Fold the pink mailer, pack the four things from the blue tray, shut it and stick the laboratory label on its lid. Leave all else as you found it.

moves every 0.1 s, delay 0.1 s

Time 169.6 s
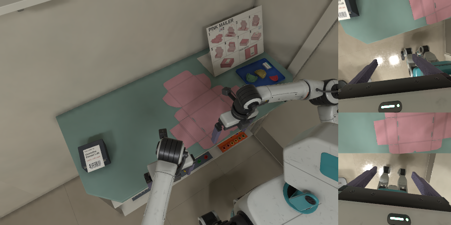C558 R561704353500600500592500540128e633650368 L501697306500600500592500540128e486648235

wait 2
L499500500501499500500
L497500499501497499500
L495501498502495498500
L494502498503493498500e499507491
L492502497503491497500e500507489
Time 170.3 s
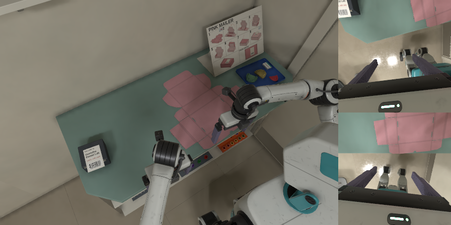C558 R561704354500600500592500540128e633650368 L499698306502600503589497545128e485651233

L491502497503490496500e498511489
L490504497504489495500e496515488
L490505497504487495500e496517487
L491506498504487494500e495520488
L492508499504487493500e494523489
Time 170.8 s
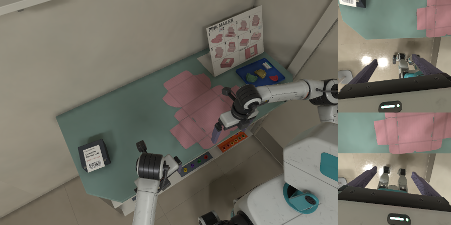C558 R561704353500600500592500540128e633650368 L494700304510599511576485563128e484658227

L492510501504486492500e494524490
L493511503504486491500e493526493
L496512506504487490500
L498513509503488489500e491528500
L501513511502488489500e491527503
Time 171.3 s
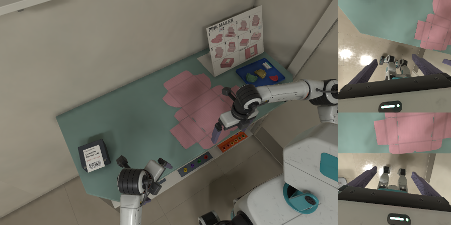C558 R561704353500600500592500540128e633650368 L491706306523594524553467578128e480673222

L503513514501489489500e490527508
L506513517500491490500e488528514
L510512520499493490500e488525519
L513510523499494491500
L515509524498495493500e490517525
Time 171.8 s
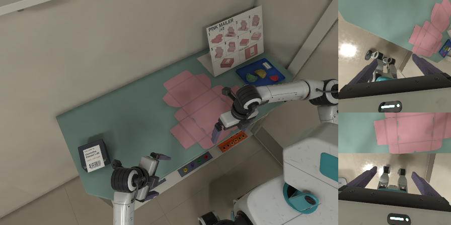C558 R561704354500600500592500540128e633650368 L494713315537588530530458586128e474687228

Re500498500 L517507524497496494500e490512528
Re500501500 L518505525496496496500e492506529
L520503526495496497500e491502533
Re500499500 L520503524495497499500e494497531
Re500500499 L518503521495497501500e496492528
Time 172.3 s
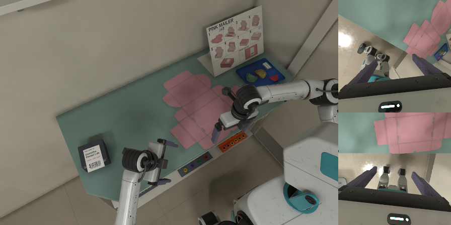C558 R561704354500600500592500540128e633650368 L504716329543587526520463591128e469693244

L517501519495497503500e498488527
L515500517495496504500e499486526
L513500515495496505500e500485523
L511500513496496506500e502481521
L508500512496496507500e503480518
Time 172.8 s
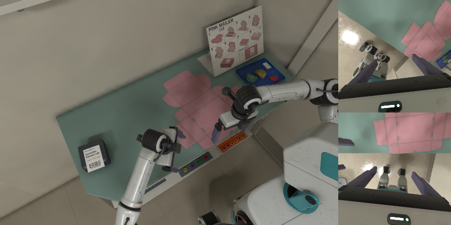C558 R561704354500600500592500540128e633649368 L512717339534592519516474595128e468686260

L505499510497495507500e504481516
L503499508498495507500e505481513
L501499507498495507500e505482511
L500498506498495507500e505483509
L499498505498496506500e505484507
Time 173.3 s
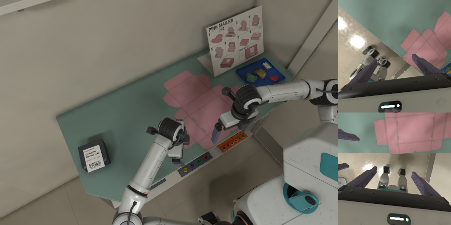C558 R561704353500600500592500540128e633650368 L514716344519597516510482598128e470676268

L499498503499497505500e504488505
L498499502500497504500
L498499502500498504500e503492502
hold
L500499501500499501500
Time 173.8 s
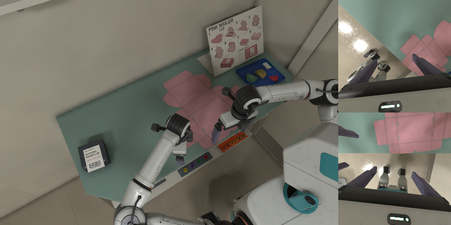C558 R561704354500600500592500540128e633650368 L514715345510598515506484599128e472669271

hold
hold
R502502502500502501482 L502502503500501500460
R514511512501510509500 L513509521502508504460
R527522523501518517500 L526516541504514509460
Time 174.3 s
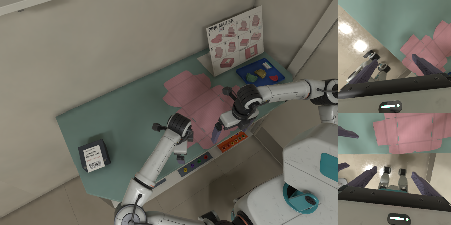C558 R561705354497600501593502537128e634650368 L514716347509598516507484598128e472668272

R534526529499522521500 L533519550505517511500e521489550
R533526528497522521500 L532520550505518511460
R532525525495522520500 L530520549505517511468
R532526526493521520500 L531520550505517512500
R533526527492520521500 L532520550504517512500
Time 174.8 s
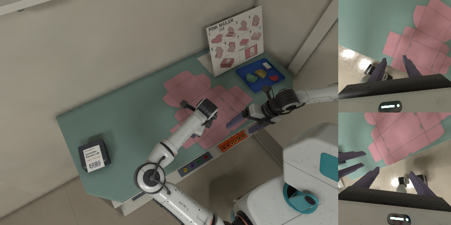C558 R579719369460591505591541496110e676663376 L531727374494597522542482589060e485665299

R533526527491519521500 L531521549504517512500
R533525527490518521500 L529525547503517513500e543507539
R532526527488518521500 L527531545502517513500e545512536
R532526526486516522500 L525537542502517513500e545518532
R530524525487514520500 L522538536502515512500
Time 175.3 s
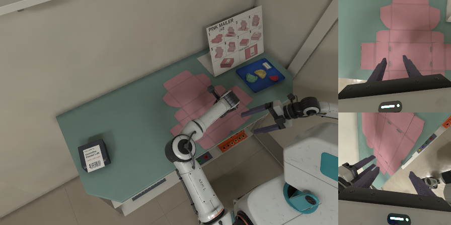C558 R597734384428569509559568456110e715688357 L548742400480593530572494569060e509669323

R519514517493509512500 L513523522501509508500
R507504506498503504500 L504507507
hold
L499500500
R499501499 L500503501
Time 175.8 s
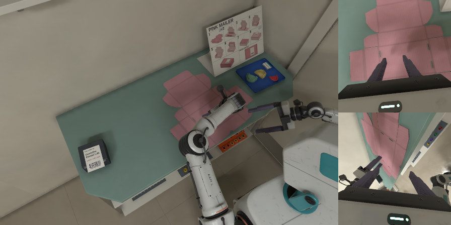C558 R604739390419558511543571444110e724694345 L553750408474591533579500561060e521675331

R496504496 L498516501501501500500
R492508492 L497529500
R491510491 L498528500
R492510491 L499520500
R492510491 L500510500
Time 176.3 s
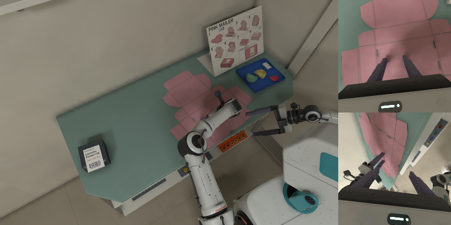C558 R601743387419558511543571444110e723694346 L552760408474590534580500560060e520680331

R492511491 L501509497
R491511491 L508509479
R491510492 L516509458
R492510491 L520509447
R492509491 L518510449
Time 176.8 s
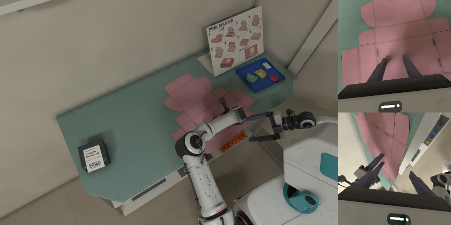C558 R596748381419558511543571444110e721694350 L556760397473589536580500560060e518677330

R495506495 L512510466
L506510484
hold
hold
hold
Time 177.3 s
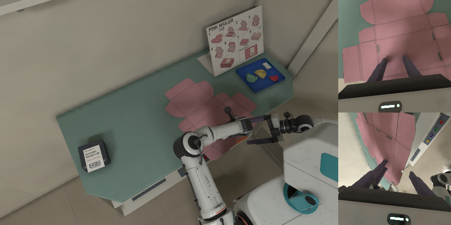C558 R594750379419558511543571444110e719695351 L560760387473589536580500560060e516674329

hold
R500500501
R500500502500501499500
hold
hold
hold
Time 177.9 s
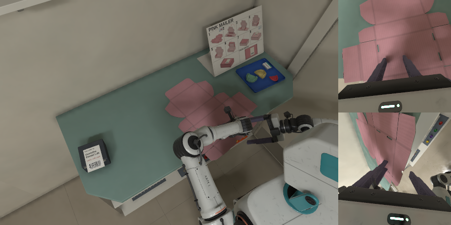C558 R595750380420558512543571444110e719695351 L560760387474589536580500560060e516674329

R502500502500497500500 L506509484
R503499504499495500500 L509509476
R502498503 L507510481
R500499501500499500500
hold
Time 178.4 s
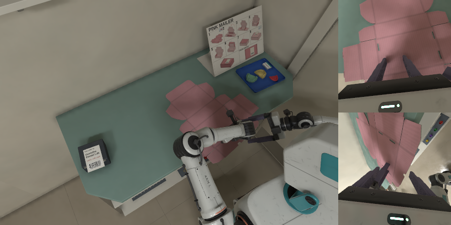C558 R595750381419558508546570445110e719695351 L562760382473589536580500560060e516673328

hold
R492509501500499500500e493499511
R483518502e484500521
R479518502e481501523
R482515502e483503519 L501509495
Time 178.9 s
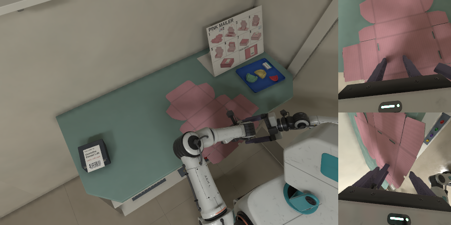C558 R592754381419558507546570446110e716695356 L562760382474590536580500560060e516673328

R489508501e491500511
Re497501503
hold
R501500500500500500460
R500500501500500500460
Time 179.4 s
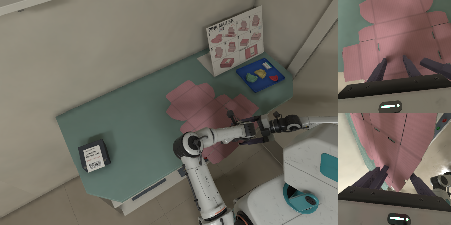C558 R586758381419558507546570446110e711696361 L562760382474590536580500560060e516673328

R500501501500500500460
R500501500500500500460
R498498503501500501460
R497498503500500501460 L502509496498500498500
R497498503500501501460
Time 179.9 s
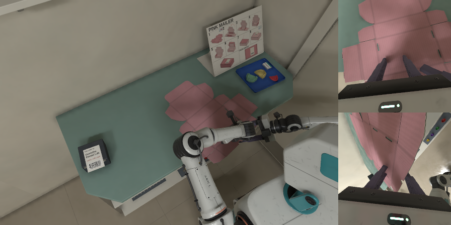C558 R587758381419559506547570446067e711696361 L562760382473589536580500560060e516673328

R497497503501501501460
R498498502500500500472
L502509496
L502508496
R501503500498501500500 L502499496
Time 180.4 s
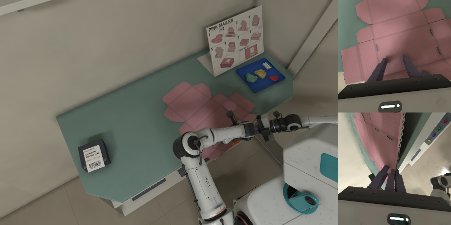C558 R586757381419558507547571448003e711695361 L562760382474590536580500560060e516673328

R501503499497502499500 L499488496498500497460
R500501497491505495500 L482476500499498494460
R498499494485508491500 L465471500498497491460
R496499493483509489500 L457472496498498489460
R496498493483508489500 L459475489498498489468
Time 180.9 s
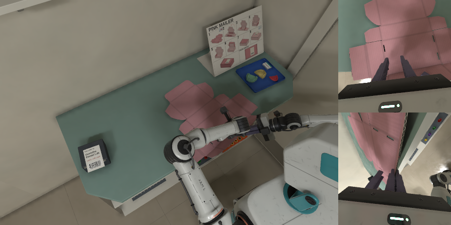C558 R586756381423564507548564440003e709694363 L554751381480592533578495562032e505670321

R496499494483508490500 L463480478498497489500e457497457
R495500496483509491500 L467486467497497490500
R494500496483509492500 L470489461497498490500
R494501497482508492500 L476493460497497489500
R494501497482508493500e482492511 L499504465497497489500
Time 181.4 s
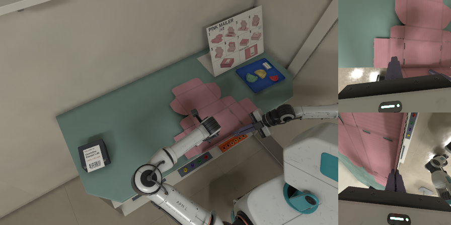C558 R583754379437578498546535418003e699689371 L534741367499596529573481565000e480670295

R495502497482509494500 L522517473497498490500
R495502498482509494500 L529530489497497490500e498513505
R495502498482508495500 L523536503497497490500e501515512
R496503499488505498500 L513524505498499494500
R499503498 L504508502
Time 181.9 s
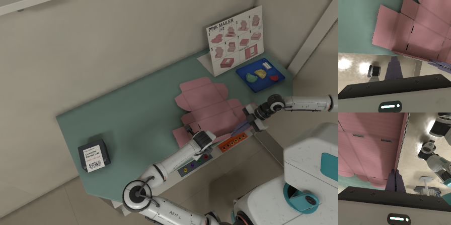C558 R580753379447583482535502407003e689686377 L541752356517595525564470570000e475678289

hold
hold
hold
hold
L489500510
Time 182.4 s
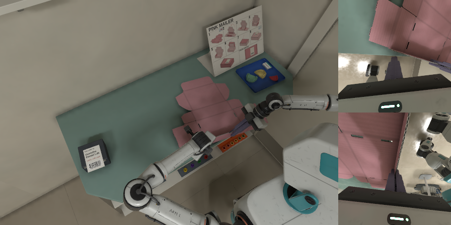C558 R580753379448583481534500406003e688686377 L542754357519595525564469570000e475679290

L479500522500501500500
L484501530
L495501535
L506500534
L515500529501500500500
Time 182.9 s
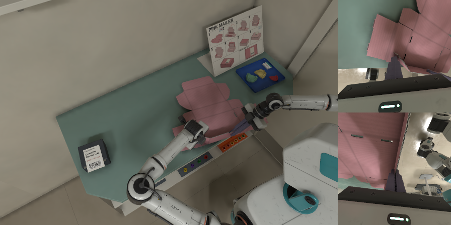C558 R580753379447583481533500406003e688686377 L537754371520595524565469570000e477681294

L523499522
L528499514e516496522
L530499505e514494517
L529500497e512494513
L522500493
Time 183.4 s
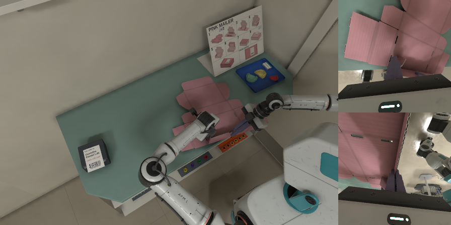C558 R580753379447583481534500406003e688686377 L551754378519595524565469570000e486680307

L513500493
L507500496
R499503499498502501500
hold
L498501500
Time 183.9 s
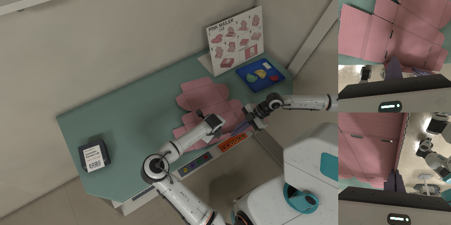C558 R580753378448583480535500406003e688686377 L556753377519595525565468570000e488678310

L485501505
L471501508
L465500502
L465499496500499499500
L462497503502494494500
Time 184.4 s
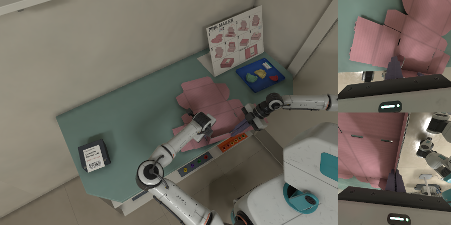C558 R580753379448583481534500406003e688686377 L543753378520595525564468570000e484680305

L459495514504488489500
L459496522505486487500
L462498527505486487500
R501500499497500504500 L465500532506485487500e495513492
R502497499496500507500 L468503534506485487500e498512497
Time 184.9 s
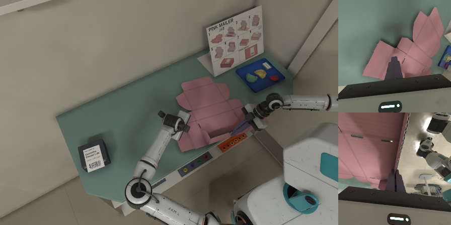C558 R580753379447583481534500406003e688686377 L522752388533586538538451578000e475687292

R502496499496501508500 L477512535506486487500
R502496500496501508500 L488520533505487488500
R501497500 L500519522503491493500
L510512510
R500501499498500502500 L518505507
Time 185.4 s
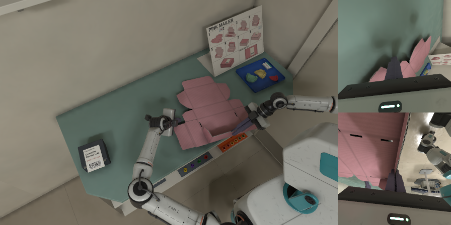C558 R581751379440577478534499406003e693689375 L514759404539576552510440579000e476697294

L522501507
L515500505
L509500501
hold
hold
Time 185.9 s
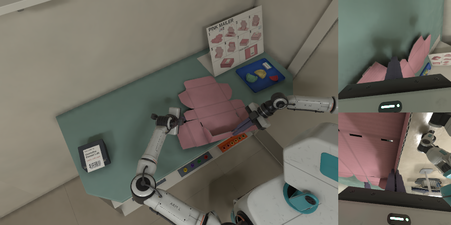C558 R581751379440577478533498405003e694689375 L520759406538576553510440579000e478697298

R497502499500498500500 L503502499
R496505498501498497500 L503500499
R495507498502499495500 L511487502
R496507498502499495500 L521474506
L529476509
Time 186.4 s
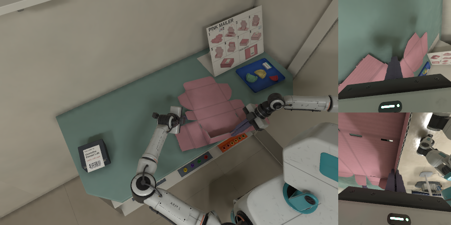C558 R580753378446582480532498405003e690687376 L523756407538576553510440579000e478696298

L533487510
L533500511
L531510510
L524518508
L517521506e509505511
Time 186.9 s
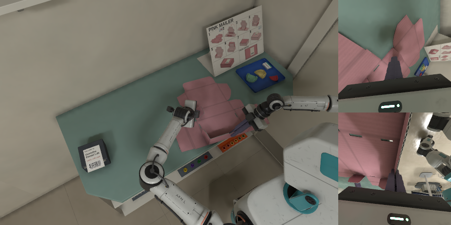C558 R580754378445581480533499406003e689687377 L540754412538576552510440579000e484692308

L508515503
hold
hold
L499498499
L491488496
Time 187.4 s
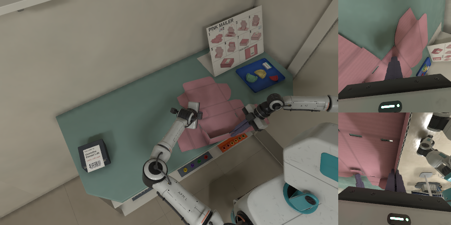C558 R580754378445581480533499406003e689687377 L544758413538576553510440579000e487693311

L480478493
L470480490
L466487488499499501540
L473487489492489504540
R498502498 L483481491486479508540
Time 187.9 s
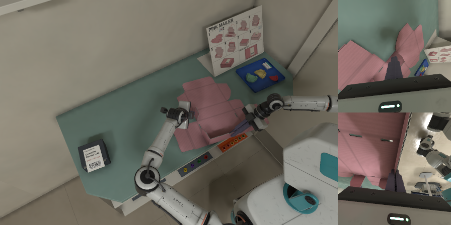C558 R580754378446581480533499406003e689687377 L530750408536578552508442581000e481691303

R487502491 L487480490483475511540
R475502483500499498500 L484484487483474511540
R469502479500498498500 L481491484483473511540
R471502480 L483498483484475511521e527477519
R483502488 L490514490490485507500e518492515
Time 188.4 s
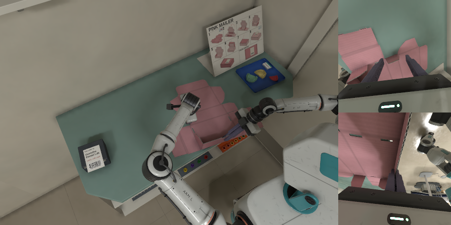C558 R569754371446582479534499406003e681686380 L521742401497594533474468591082e490672310

L497527497
R499502499 L499521500
hold
hold
hold
L502512501
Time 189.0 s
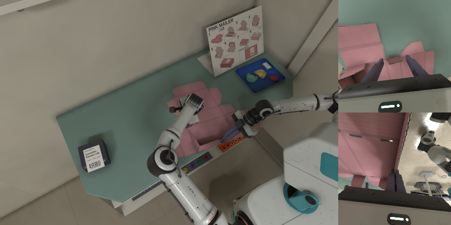C558 R566754369446582479534499406003e676685382 L519749399491596527468472590082e494672314

L504522500500499500500
L504514496
L504499491
L505490487
L507488483499500499500
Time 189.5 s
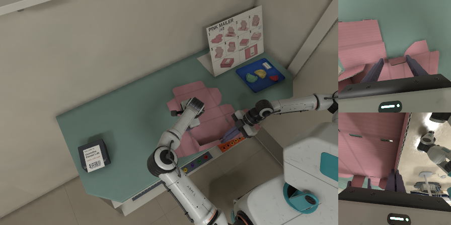C558 R566754369446582479535499406003e676685382 L521754398491596527467472590082e494674314

R500502502500501499500 L508487480494500498500
L510487477490501496500
R499501504 L511489476488501495500
L511493474487500496500
L511498474488500496500
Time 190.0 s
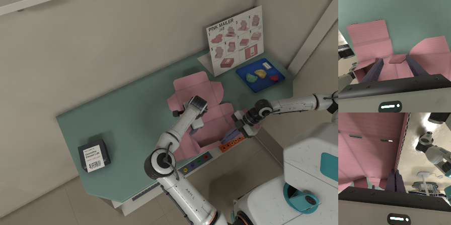C558 R567754368447582477537498407003e676686382 L524747389494598519466480592083e492670311

L511503473489501496500
L510508474489501496500e500501500
L508513476490500497495
L504516485493500498500
L501517494
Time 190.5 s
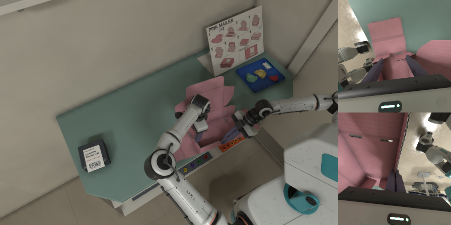C558 R567754368447582477537498407003e676686382 L530745375500600502466498594082e492668310

L499516499
hold
hold
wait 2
R500502504499502499523
hold
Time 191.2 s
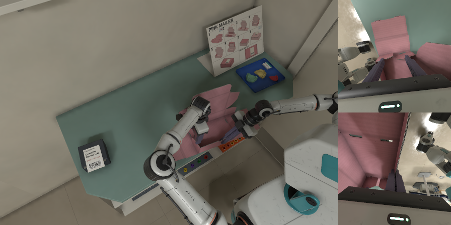C558 R566754368447582478537499407003e676686382 L531746374501600501466499594077e492669310

hold
hold
hold
R499500502500501500500
R501488501504496499500
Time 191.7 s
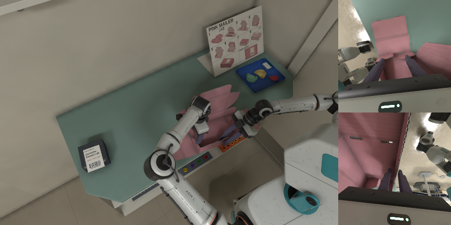C558 R567754369447582478535498406026e676686382 L531746374501600501466500594077e492669310

R504467502510488497500
R515461504514483495500
R531473508516482495500e516479491
R543487511516482495474e528487488
R549496512515481495500e533496486
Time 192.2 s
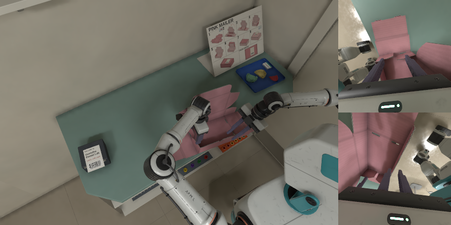C558 R577740371457589486558516420026e679677379 L531746374501600501466500594077e492669310

R549504510515481495500
R548512506516482494500
R538524503516482494500
R520538503515481494500
R507535509511485495500
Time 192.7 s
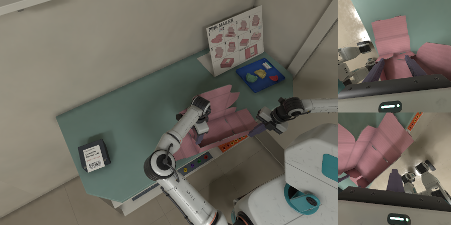C558 R601746374467594502583530453000e697679371 L531746374501600501466500594077e492669310

R501517521505493498500
R494505530502497500500e494498503
R483501532502495501500
R474500528503493502500
R471501518503492502500
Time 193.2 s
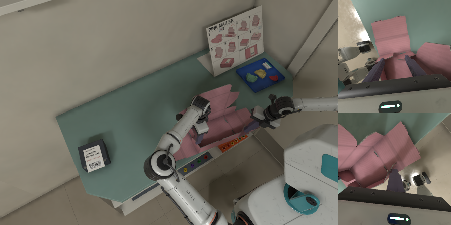C558 R597753386468595506590532469000e694681374 L531746374501600500466500594077e492669310

R471501508503492503500
R469500498503492503500
R471501489503492503500
R475501481503492503500
R483501480503494502500
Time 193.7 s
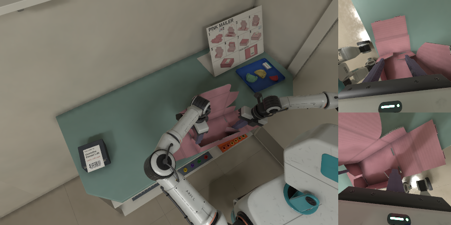C558 R582753386463593505592537486000e682681379 L531746374501600500466500594077e492669310

R490501485501497501500
R495501491
hold
hold
hold
R504501507
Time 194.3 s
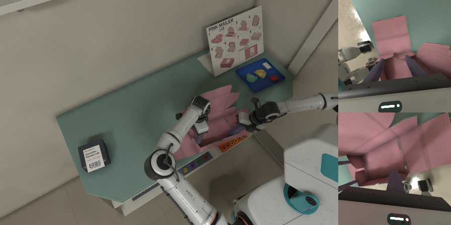C558 R578753380461592506592539491000e678681380 L531746374501600500467501594077e492669310

R511501520e512500496
R520502527e521500493
R527501522
R524501514
R511501506
